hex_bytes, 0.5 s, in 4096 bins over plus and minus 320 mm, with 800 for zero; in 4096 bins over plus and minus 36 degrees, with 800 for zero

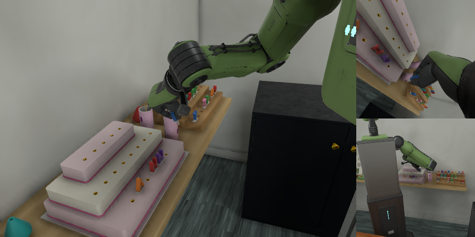R -26 320 603, 30 81 50, -91 9 41, 0, tips 15 37 124, 16 58 126, 7 44 65, -10 42 57. Base. Camera 478, -2 48 88, 100 4 0

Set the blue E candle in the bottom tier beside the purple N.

800800800800800800FFF8008008008008008008008008008008008008008008B0
